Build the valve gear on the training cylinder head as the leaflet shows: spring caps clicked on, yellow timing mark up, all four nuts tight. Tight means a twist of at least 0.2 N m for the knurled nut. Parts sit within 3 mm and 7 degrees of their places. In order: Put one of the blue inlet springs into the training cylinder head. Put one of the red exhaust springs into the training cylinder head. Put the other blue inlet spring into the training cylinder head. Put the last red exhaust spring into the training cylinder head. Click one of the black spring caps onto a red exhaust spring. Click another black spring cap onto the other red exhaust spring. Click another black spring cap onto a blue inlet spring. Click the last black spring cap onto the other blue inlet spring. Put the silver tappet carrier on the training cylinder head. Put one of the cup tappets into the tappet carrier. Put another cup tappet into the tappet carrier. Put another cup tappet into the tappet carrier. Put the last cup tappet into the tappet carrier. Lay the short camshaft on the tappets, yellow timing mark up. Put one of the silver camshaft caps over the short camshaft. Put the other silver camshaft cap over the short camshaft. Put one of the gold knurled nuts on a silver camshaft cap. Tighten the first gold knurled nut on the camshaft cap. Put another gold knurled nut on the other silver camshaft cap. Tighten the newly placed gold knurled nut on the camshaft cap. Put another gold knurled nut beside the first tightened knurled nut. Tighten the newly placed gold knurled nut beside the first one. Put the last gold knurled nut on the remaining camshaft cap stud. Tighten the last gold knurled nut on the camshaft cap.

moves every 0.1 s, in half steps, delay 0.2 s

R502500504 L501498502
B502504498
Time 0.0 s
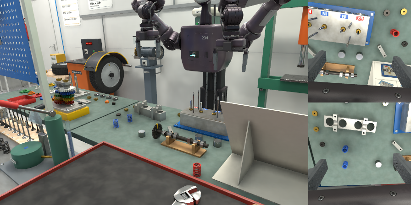C519 R491538548500600500581500441110e483469623 L578550493500600500581500441110e645470529

B507513491
R502498499 B513524483
B520535476
B525544471
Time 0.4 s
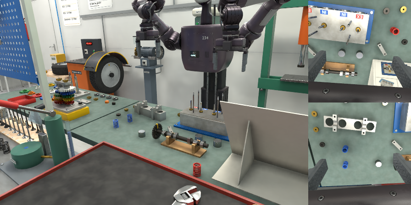C519 R491538548500600500580500440110e484469622 L577549491500600500580500440110e645470526

R506500493 B528550467
L503500501 B529552465
R501498506 B529550465
L500496509 B526546468
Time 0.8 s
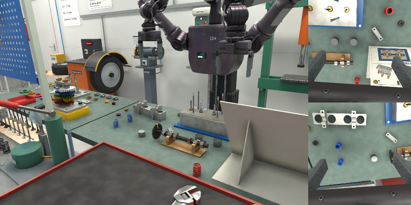C519 R494539534500600501574500433110e493469611 L575550469500600500574500433110e645470502

B522539473
B516530479
B510518487
hold
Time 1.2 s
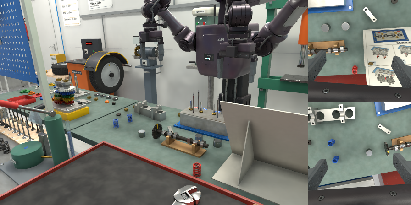C519 R496538522500600501568501426110e502469599 L570550451500600500568500426110e643470475

hold
hold
hold
hold
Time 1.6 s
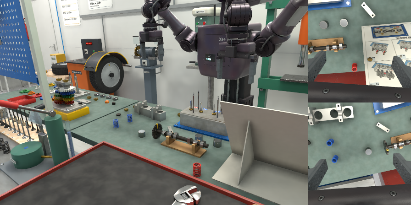C519 R495538522500600500566500425110e504469597 L568550449500600500566500425110e642470469

hold
hold
hold
hold
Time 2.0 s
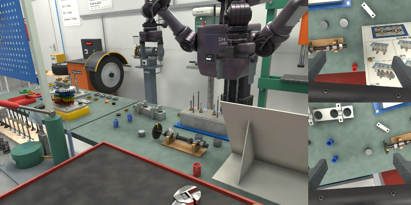C519 R495538521500600500566500425110e504469596 L568550449500600500566500425110e642470469

hold
L504498474498490501500
L506496440495480504500
L506496416494472505500
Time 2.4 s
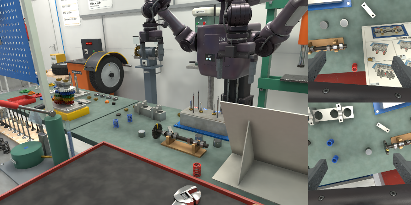C519 R496538522500600500566500425110e504469596 L569550448500600500567500426110e642470469

L509494404494466505500
L509492399492466506500
L508492402489466505500
L508494415491470504500
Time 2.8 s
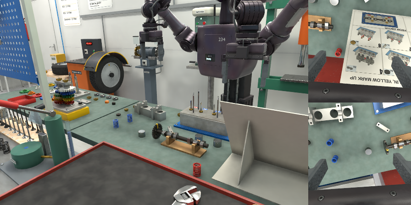C519 R496538521500600500566500425110e504469596 L570549428497600496582500443110e640472467

L507494433493476503500
L504494465
L501496493497496499500
hold
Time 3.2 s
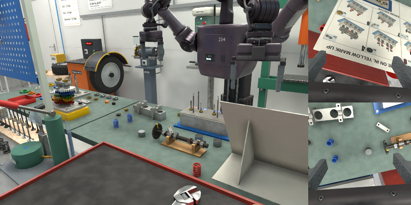C519 R496538521500600500566500425110e504469597 L571548411495599490592500461110e635473464

hold
hold
hold
hold
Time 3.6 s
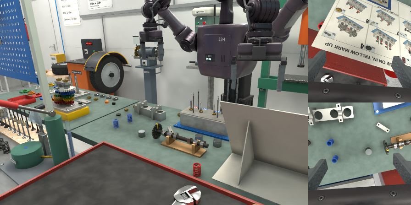C519 R496538522500600500566500425110e504469597 L571548411496599489592500461110e635473464

hold
L501498506
hold
L502496504
hold
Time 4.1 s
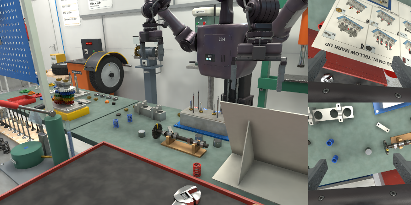C519 R496538521500600500566500425110e504469597 L571548411496599489592500461110e635473464

hold
L503496501
L508494499499498503500
L514490496
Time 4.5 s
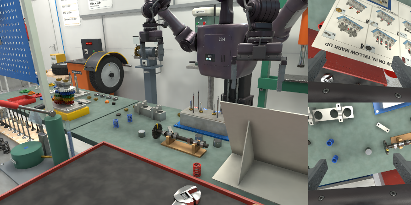C519 R496538521500600500566500425110e504469597 L571548411496599489592500461110e635473464

L519486494498498505500
L524484489498498505500
L529482487499496507500
L533480485499496507500e523500507
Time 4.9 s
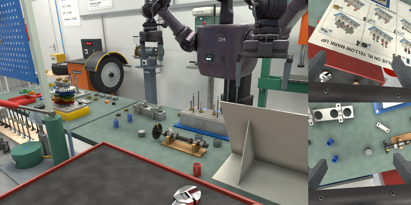C519 R496538521500600500566500425110e504469597 L573546409494599488593502463110e638474465

L538480483497496508500e526500510
L541478484498496510500e532504507
L545478484499496512500e538508507
L550480484497496512500e541510508
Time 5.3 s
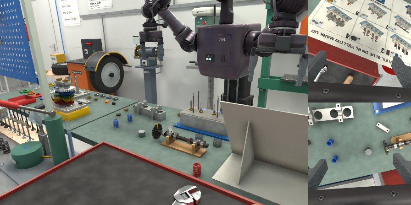C519 R496538521500600500566500425110e504469596 L580542405488598487594507465110e645474466

L550484484498496514500e543514507
L551486486500496515500
L550490488500498515500
L548496489498498516500
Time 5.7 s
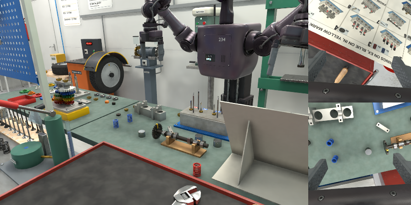C519 R496538521500600500566500425110e504469596 L592538400477596486593517468110e656477468

L547502492499500518500e547532507
L541506494500502520500e545534506
L532510499501502522500e543542503
L524516500501504522500
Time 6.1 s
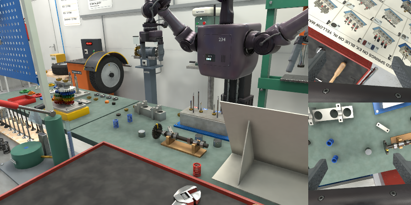C519 R496538521500600500566500425110e504469596 L603538397464592486590530469110e667483470

L514522502501508522500
L502524504501510522500
L490526507500512524500
L478526510500516524500e516562486
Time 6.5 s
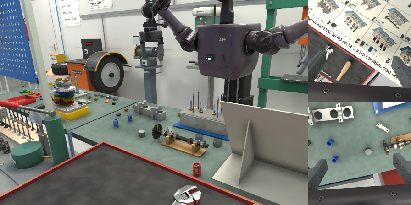C519 R496538521500600500566500425110e504469596 L607543396449585489582545465110e677494470

L465524514499518522500e506566480
L450522516497520523500e501566478
L437518520495524524500e493562475
L427512524495526522500e479558468
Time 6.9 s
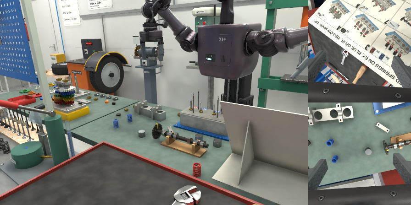C519 R496538521500600500566500425110e504469597 L603548397435576495570557457110e681508468

L419510530494528520500e472556462
L415512534494530516500
L411514540493530514500e454544462
L411516545493532510500e450534461
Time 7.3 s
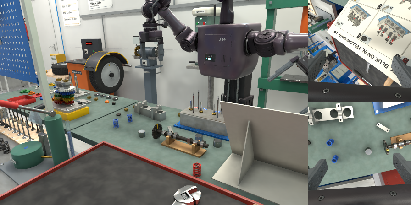C519 R496538521500600500566500425110e504469597 L584552402422562509546567441110e678521462

L409512550490534507500e443520462
L398498557485538507500e435508457
L404494559485538505500e431500463
L415490558483536501500e432488465
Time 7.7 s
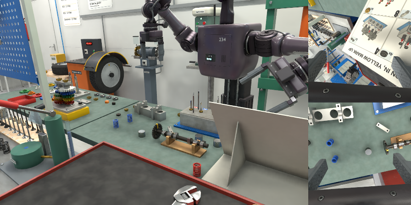C519 R496538521500600500566500425110e504469597 L565554412422558525525565428110e668528454

L423484557480536500500e431478468
L431480556476536500500e434468475
L441484553474534496500e434462481
L452494548473536493500e436454485
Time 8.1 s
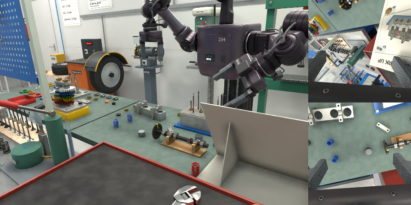C519 R495539521500600500566500425110e504469597 L546552424431562537502554416110e653525447

L467510539471536489500e437450491
L483522530472534486500e444450497
L496528521474532486500e448452502
L509528509476530485500e454454505
